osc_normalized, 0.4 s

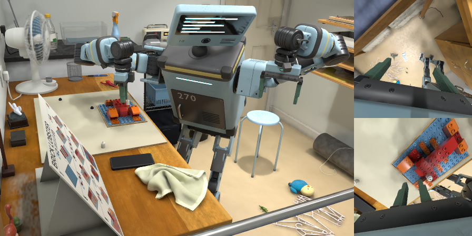R 390 -227 116, -1 0 -100, -95 -31 1, 26. L 333 384 226, 0 0 -100, 0 -100 0, 110. Base. Camera 1498 499 645, -83 -36 -42, -41 91 5

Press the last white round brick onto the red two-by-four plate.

[0.573, 0.138, -0.027, 0.000, -0.002, 0.033, 0.52, 0.000, 0.000, 0.000, 0.000, 0.000, 0.000, -1.00, 0.000, 0.000, 0.000]
